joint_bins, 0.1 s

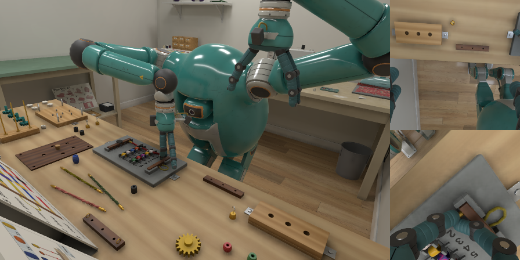R joints 127 37 -84 120 92 -79 58, 358 42 31, 7 4 -100, 61 79 8, 41, tips 0 -4 142, 12 103 128, -12 5 144. L joints 162 103 -89 118 -51 115 -35, 340 321 294, 0 0 -100, 0 -100 0, 126, tips 0 75 145, 12 -74 147, -12 -74 147. Torso joints 353. Base. Camera 851 517 434, -73 -54 -42, -60 80 4

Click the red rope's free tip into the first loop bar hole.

128 128 128 128 128 128 128 58 128 128 128 128 128 128 128 126 127 128 128 128 128 128 128 128 255 128 128 128 128 128 128 128 128 128 128 128 128 128
